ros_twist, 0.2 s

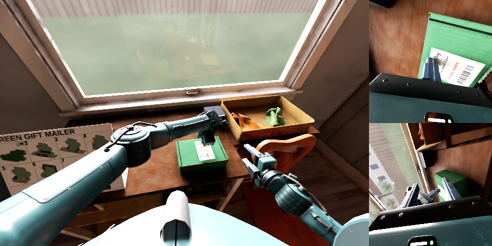R 412 -274 156, 93 11 -35, -35 -5 -94, 60. L 549 -120 87, 32 3 -95, -94 -11 -32, 0. Base. Camera 111 -3 614, 74 -3 -67, -4 -100 0

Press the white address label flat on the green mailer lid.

right_twist: {linear: {x: 0.001, y: -0.004, z: -0.001}, angular: {x: 0.00, y: 0.00, z: 0.00}}
right_gripper: {position: 0.060}
left_twist: {linear: {x: 0.000, y: 0.000, z: 0.000}, angular: {x: 0.00, y: 0.00, z: 0.00}}
left_gripper: {position: 0.000}
cmd_vel: {linear: {x: 0.000, y: 0.000}, angular: {z: 0.00}}
